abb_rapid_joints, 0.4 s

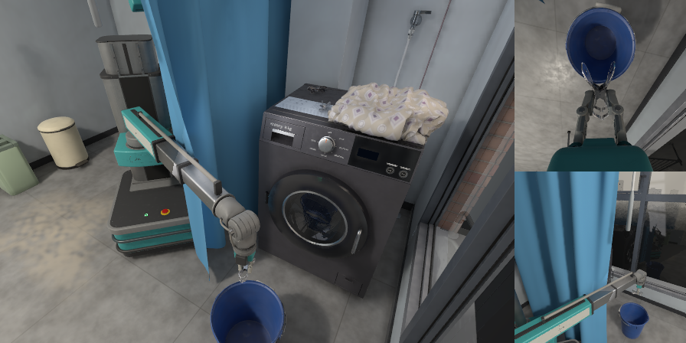R joints -25 181 205 0 -90 -125, 837 360 539, 0 0 -100, 50 87 0, 17. Torso joints 234. Camera 1363 263 1292, -79 20 -57, 24 97 1
MoveAbsJ [-24.7,180.6,204.6,-0.2,-89.9,-125.3], vmax, fine, tool0;
g_MoveTo 16.9;
Set_torso [234.1];

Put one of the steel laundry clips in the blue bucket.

g_MoveTo 14.3;
Set_torso [213.0];
